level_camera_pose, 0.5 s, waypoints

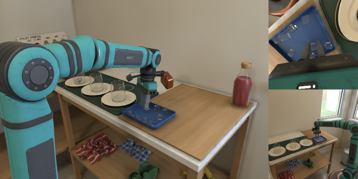R 32 451 859, -12 99 -6, -44 0 90, 21. Camera 500, -2 40 92, 100 4 0
R508613465488599494456500590021

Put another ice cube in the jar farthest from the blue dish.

R480585492495600493447504585018
